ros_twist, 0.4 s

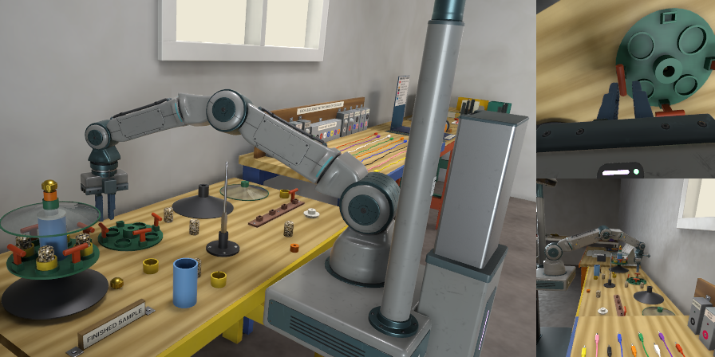R 717 212 82, 1 0 -100, -26 -97 -1, 18. Base. Camera -296 884 570, 56 -78 -29, -80 -60 7

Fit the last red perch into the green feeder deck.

twist: {linear: {x: -0.059, y: -0.209, z: 0.097}, angular: {x: 0.00, y: -0.01, z: -0.35}}
gripper: {position: 0.027}
cmd_vel: {linear: {x: 0.000, y: 0.000}, angular: {z: 0.000}}
